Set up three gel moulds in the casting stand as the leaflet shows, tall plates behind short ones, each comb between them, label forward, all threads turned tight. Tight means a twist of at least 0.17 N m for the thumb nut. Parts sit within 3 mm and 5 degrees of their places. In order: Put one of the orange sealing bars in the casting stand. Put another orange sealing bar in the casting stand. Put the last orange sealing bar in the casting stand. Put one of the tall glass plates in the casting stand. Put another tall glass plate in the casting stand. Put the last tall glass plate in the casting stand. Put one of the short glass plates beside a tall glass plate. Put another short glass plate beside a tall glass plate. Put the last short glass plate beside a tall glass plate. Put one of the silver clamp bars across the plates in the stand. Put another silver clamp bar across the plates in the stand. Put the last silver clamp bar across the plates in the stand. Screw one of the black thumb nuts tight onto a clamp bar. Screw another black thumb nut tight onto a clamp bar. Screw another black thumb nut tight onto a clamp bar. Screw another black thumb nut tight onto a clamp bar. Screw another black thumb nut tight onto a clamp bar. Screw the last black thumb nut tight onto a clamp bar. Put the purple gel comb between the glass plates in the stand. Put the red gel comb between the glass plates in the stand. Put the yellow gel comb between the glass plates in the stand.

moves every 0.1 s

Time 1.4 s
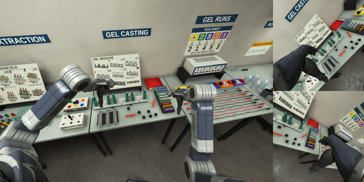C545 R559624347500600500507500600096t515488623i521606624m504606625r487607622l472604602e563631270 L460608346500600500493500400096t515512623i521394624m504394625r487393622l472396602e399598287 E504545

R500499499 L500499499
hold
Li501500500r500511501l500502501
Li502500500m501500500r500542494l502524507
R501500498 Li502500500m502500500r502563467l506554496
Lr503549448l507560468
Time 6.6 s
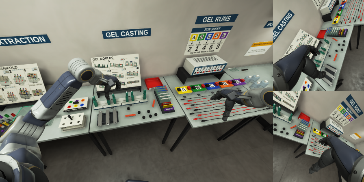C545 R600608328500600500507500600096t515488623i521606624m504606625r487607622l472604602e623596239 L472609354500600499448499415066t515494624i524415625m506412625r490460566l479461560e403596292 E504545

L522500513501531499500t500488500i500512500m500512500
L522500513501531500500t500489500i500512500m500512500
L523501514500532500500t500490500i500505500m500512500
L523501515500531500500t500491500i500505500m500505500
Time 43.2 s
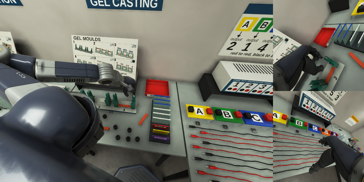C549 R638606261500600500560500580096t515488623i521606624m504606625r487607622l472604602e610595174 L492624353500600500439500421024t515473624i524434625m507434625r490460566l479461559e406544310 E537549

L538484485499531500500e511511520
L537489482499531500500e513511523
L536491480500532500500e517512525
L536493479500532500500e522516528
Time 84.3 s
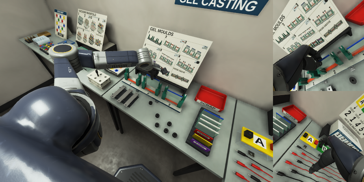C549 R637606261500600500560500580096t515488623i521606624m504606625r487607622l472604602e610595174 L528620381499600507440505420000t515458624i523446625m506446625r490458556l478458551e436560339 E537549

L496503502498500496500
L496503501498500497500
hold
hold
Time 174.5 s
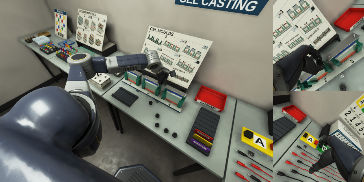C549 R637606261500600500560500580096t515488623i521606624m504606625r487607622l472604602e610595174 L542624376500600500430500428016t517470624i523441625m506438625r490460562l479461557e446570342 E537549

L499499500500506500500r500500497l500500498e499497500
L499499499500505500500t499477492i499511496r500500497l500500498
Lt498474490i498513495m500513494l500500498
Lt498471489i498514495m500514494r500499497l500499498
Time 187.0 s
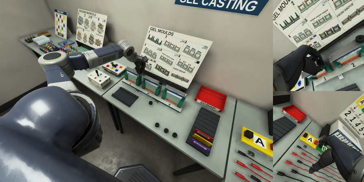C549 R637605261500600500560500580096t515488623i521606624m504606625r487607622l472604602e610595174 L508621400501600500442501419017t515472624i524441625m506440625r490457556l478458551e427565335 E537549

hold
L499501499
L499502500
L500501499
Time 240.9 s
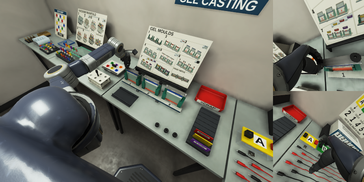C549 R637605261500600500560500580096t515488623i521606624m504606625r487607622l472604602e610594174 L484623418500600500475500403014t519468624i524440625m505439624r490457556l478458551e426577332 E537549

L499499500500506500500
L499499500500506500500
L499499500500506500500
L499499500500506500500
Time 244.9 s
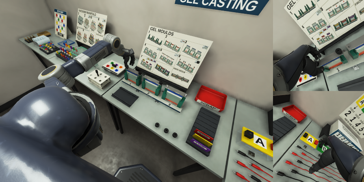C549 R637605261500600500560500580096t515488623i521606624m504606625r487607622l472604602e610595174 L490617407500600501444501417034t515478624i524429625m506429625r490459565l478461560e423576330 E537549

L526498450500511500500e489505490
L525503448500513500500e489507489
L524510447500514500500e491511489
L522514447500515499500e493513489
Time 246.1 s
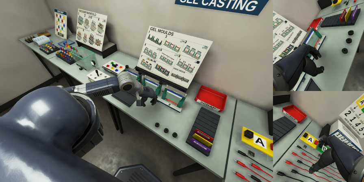C549 R638605261500600500560500580096t515488623i521606624m504606625r487607622l472604602e610594174 L521636339503600501405503469034t515478624i524429625m506429625r490459565l478461560e417593318 E537549

L522515449500512499500e512513504
L521513451500511499500
L517509460500509499500
L512506471500506500500
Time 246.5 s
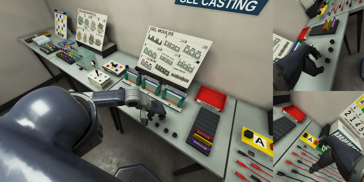C549 R638605261500600500560500580096t515488623i521606624m504606625r487607622l472604602e610594174 L530641319504600501401504484034t515478624i524429625m506429625r490459565l478461560e423599319 E537549

L506503485500503500500
L501501495
hold
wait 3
L499500501
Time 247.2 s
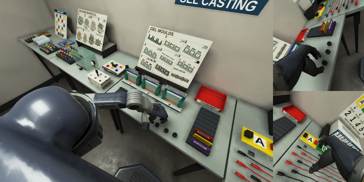C549 R637605261500600500560500580096t515488623i521606624m504606625r487607622l472604602e610595174 L531641317504600501401504486034t515478624i524429625m506429625r490459565l478461560e425601320 E537549

hold
L499500500
hold
hold
L503509499
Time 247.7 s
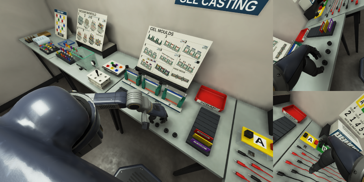C549 R638605261500600500560500580096t515488623i521606624m504606625r487607622l472604602e610595174 L531642317504600501401504485034t515478624i524429625m506429625r490459565l478461560e425601320 E537549

L506517499
L504520499
L500519499t500496500i500503500m500503500
L499515500500499500500m500504500
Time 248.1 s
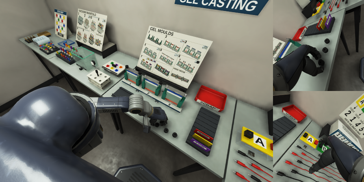C549 R637605261500600500560500580096t515488623i521606624m504606625r487607622l472604602e610595174 L532651317504600501401504485030t515476624i524431625m506431625r490459565l478461560e426604318 E537549

L499511499t500496500i500503500m500504500
Lt500496500i500503500m500504500
Li500503500m500504500
Lt500497500i500503500m500504500
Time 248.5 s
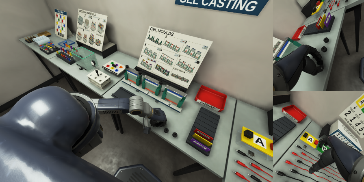C549 R638605261500600500560500580096t515488623i521606624m504606625r487607622l472604602e610595174 L533652317504600501401504485023t515473624i524434625m506436625r490459565l478461560e427605317 E537549

Lt500496500i500503500m500504500
Lt500495500i500503500m500504500
Li500503500m500504500
Lt500499500i500504501m500499500
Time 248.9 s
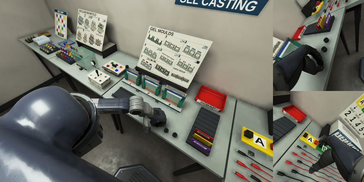C549 R638605261500600500560500580096t515488623i521606624m504606625r487607622l472604602e610595174 L533652317504600501401504485020t515473625i524438625m506439626r490459565l478461560e427605317 E537549

hold
Lt500496499i499500500m500502499
L499497501t501490498i499502499m500505499l501500499
L499490503t501483496i499505498m500507498r500500497l501500497
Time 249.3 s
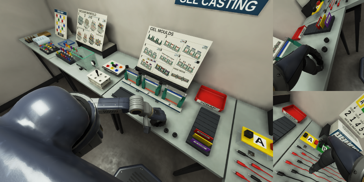C549 R638605261500600500560500580096t515488623i521606624m504606625r487607622l472604602e610595174 L532652317504600501401504485019t515472625i524438626m506439625r490459565l479461560e427605317 E537549

L497486512500498499500t501482495i499508497m500508497
L495486522500494499500m500509496r500500497l501500497
L493483535500491500500i498508497m500510496r500500497l501500498
L491479544500488500500l500500498
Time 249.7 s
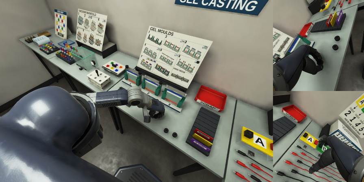C549 R638605261500600500560500580096t515488623i521606624m504606625r487607622l472604602e610594174 L530644330504600501403504475017t515471625i524439625m507439625r490459561l479460556e425601319 E537549

L491476547500486500500r500500497l500500498
L490475548500484500500e500485511
L491473548500483500500r500499497l500499498
L491472547500483500500
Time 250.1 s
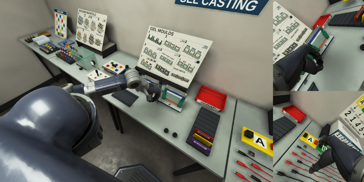C549 R637605261500600500560500580096t515488623i521606624m504606625r487607622l472604602e610594174 L526633351504600501413504452017t515471625i524439625m507439625r490459558l479460553e425595323 E537549

L491472546500483500500
L490473547500483501500r500499498l500499498
L490475548500484501500e508480515
L490479549500485500500e509481514
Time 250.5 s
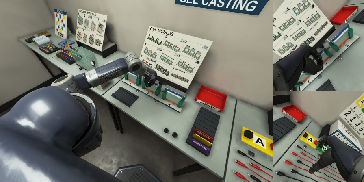C549 R637605261500600500560500580096t515488623i521606624m504606625r487607622l472604602e610595174 L522622373502600501427502431017t515471625i524439625m507439625r490458556l478459551e428588329 E537549

L489486550500486500500e510486512
L489493547500487500500e511490511
L491497538501490500500
L494498526501494500500
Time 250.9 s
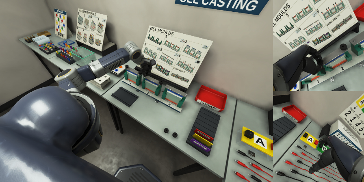C549 R637605261500600500560500580096t515488623i521606624m504606625r487607622l472604602e610594174 L518619392502600501440502420017t515471625i524439625m507439625r490458556l478459551e432583334 E537549

L496499513
hold
hold
hold
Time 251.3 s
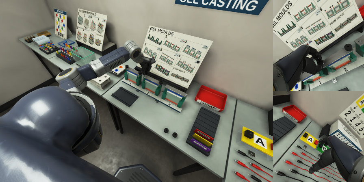C549 R637605261500600500560500580096t515488623i521606624m504606625r487607622l472604602e610594174 L517619394502600501441502419017t515471625i524439625m507439625r490458556l478459551e433583335 E537549

hold
hold
hold
L500499498
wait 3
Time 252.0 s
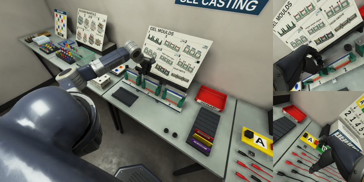C549 R637605261500600500560500580096t515488623i521606624m504606625r487607622l472604602e610594174 L517619393502600501441502419017t515471625i524439625m507439625r490458556l478459551e433583334 E537549

L499500499501499501500
L500502499503499502500
L500504498503500502500
L500505498
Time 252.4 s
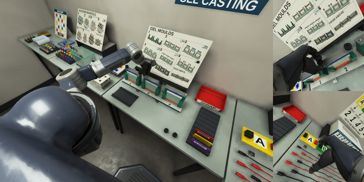C549 R637605261500600500560500580096t515488623i521606624m504606625r487607622l472604602e610594174 L517620393500600504441503419017t515471625i524439625m507439625r490458556l478459551e433583334 E537549

L499505499
L499505499
L499506499
L499506499
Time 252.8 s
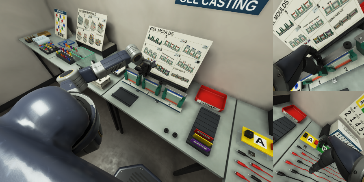C549 R637605261500600500560500580096t515488623i521606624m504606625r487607622l472604602e610594174 L517623393500600504442503419017t515471625i524439625m507439625r490458556l478459551e433584334 E537549

hold
hold
L500499499498500500500t502486496i499506498m499509496r500499500
L499498499496500500500t501494499i500503500m500504499
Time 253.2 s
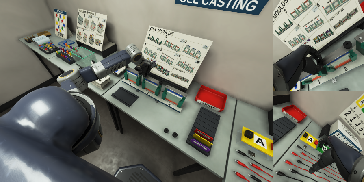C549 R637605261500600500560500580096t515488623i521606624m504606625r487607622l472604602e610594174 L517623393499600502441502419017t515471625i524439625m506439625r490458556l478459551e433584334 E537549

L495498502497500499500t500501500i500499500m500499500r500501500
L490499503t500502500i500498500m500498500r500501500
L484499499500500500500t499503500i499497500m500497500
L484499492t499504500i499499499m500496500e488499493
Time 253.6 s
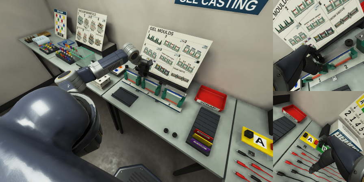C549 R637605261500600500560500580096t515488623i521606624m504606625r487607622l472604602e610594174 L513622393501600501441501419026t515473625i525428627m506436626r490458556l478459551e431585333 E537549

L503500482t500504500i499500499m500493500r500501502l500500502e498498499
L523500478t500502500i498506498m500495500r500501506l500501503e512499507
L531500492i499510498l501502506e523499513
L523500512m501507498e524495514
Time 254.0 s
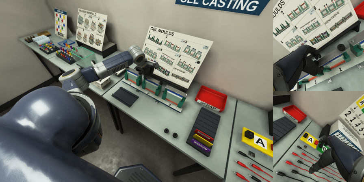C549 R637605260500600500560500580096t515488623i521606624m504606625r487607622l472604602e610595173 L522623390500600500441500419031t515476625i523432625m506429626r490460561l479460556e435584335 E537549

L497498526i500501500m500503499r500500502l500500503
L474499524i500499501r500500502l500500502
L467500505t498498499r500500502l500500502
L473500486i500499500r500500502
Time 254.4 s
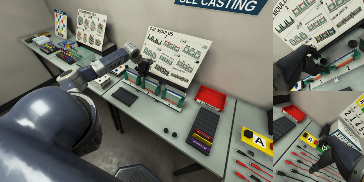C549 R637605261500600500560500580096t515488623i521606624m504606625r487607622l472604602e610595174 L513623396500600500441500419031t516477625i523431626m506431625r490460564l478461559e433584334 E537549

L501500472t497496499r500500502e492501495
L526500473t499499500
L533500491i501510499
L525500511i500506499
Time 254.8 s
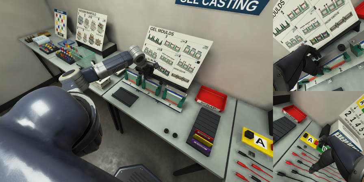C549 R637605261500600500560500580096t515488623i521606624m504606625r487607622l472604602e610595174 L522623390500600500441500419030t515475624i524431625m506430626r490460565l478460559e435584335 E537549

L497498525i500501500
L474499524e492497497
L466500505e480500490
L472500486t492495499e476504486
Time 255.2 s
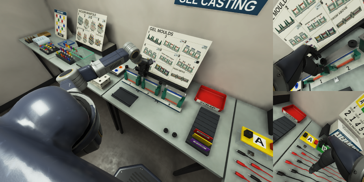C549 R637605261500600500560500580096t515488623i521606624m504606625r487607622l472604602e610595174 L513623396500600500442500419031t516477625i524431625m506431625r490460566l478460559e433584334 E537549

L502501472t496497499e492505494
L526500473t499499500e511501506
L533501491i500510499
L524500511
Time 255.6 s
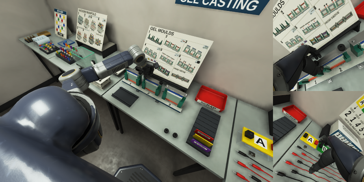C549 R637605261500600500560500580096t515488623i521606624m504606625r487607622l472604602e610594174 L522623390500600500441500419030t515475624i524431626m506430626r490460566l478460559e435584335 E537549

L497498525i500501500
L474499524i500499500
L467500505e480501489
L472500486t492495499e476502486
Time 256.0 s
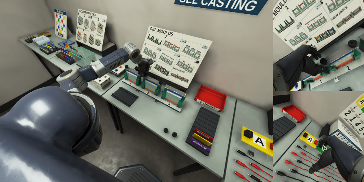C549 R637605261500600500560500580096t515488623i521606624m504606625r487607622l472604602e610595174 L513623396500600501441500419031t516477625i524431626m506431625r490460566l478460559e433584334 E537549

L502501472t497497499e492503494
L526500473t499499500e512502506
L533501491i500510499e522498513
L525500511i500506499
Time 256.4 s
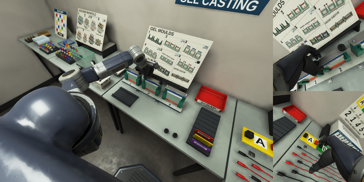C549 R637605261500600500560500580096t515488623i521606624m504606625r487607622l472604602e610594174 L522623390500600500441500419030t515476624i523431626m506430626r490460566l478460559e435584335 E537549

L497498525i500501500
L474499524
L466500505i500499500e480502489
L472501486t492495499e476503486
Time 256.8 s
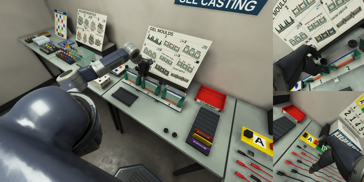C549 R637605261500600500560500580096t515488623i521606624m504606625r487607622l472604602e610595174 L513623396500600501442500419031t516477625i524431625m506431625r490460566l478460559e433584334 E537549

L502501472t497496499
L525500471t499499500
L524501477i500510499
L512500485
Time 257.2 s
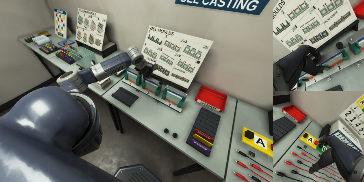C549 R637605260500600500560500580096t515488623i521606624m504606625r487607622l472604602e610594173 L519623386500600501441501419032t515476625i524431625m506427626r490460566l478460559e432585333 E537549

Li500501500m500508498
hold
Lm500503499
Li500499500
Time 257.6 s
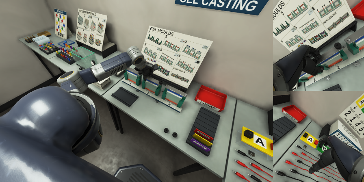C549 R637605261500600500560500580096t515488623i521606624m504606625r487607622l472604602e610594174 L520623386500600500441500419029t515476625i524431625m507432625r490460566l478460559e433586333 E537549

L504500507
L512499519
L505499528e515492510
L483500528m500498501e500494502
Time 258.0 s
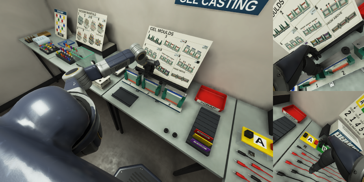C549 R637605261500600500560500580096t515488623i521606624m504606625r487607622l472604602e610595174 L522623395500600500441500419031t518478625i524431625m506433624r490460566l478460559e437584337 E537549

L469499514e484500492
L466500494m500498501e476505486
L487501477t493493499m500499500
L516500470t499498499
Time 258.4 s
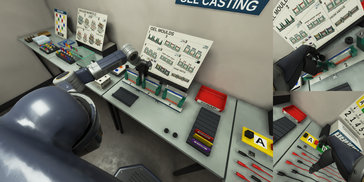C549 R638605261500600500560500580096t515488623i521606624m504606625r487607622l472604602e611594173 L514623392500600501442501419034t514475625i523422626m506431625r490460566l478460559e431585332 E537549

L532500480i500506499
L532500501i500510499
L511499520i500503500m500506499e518493511
L483498527i501500500m500501500e500494502
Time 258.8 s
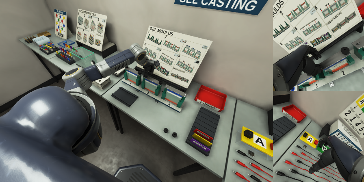C549 R637606261500600500560500580096t515488623i521606624m504606625r487607622l472604602e609595174 L521623395500600500441500419030t517476624i524432625m506431625r490460566l478460559e437584337 E537549

L468499515i500499500e485499493
L466500495
L487501478t492494499
L516501470t499499500
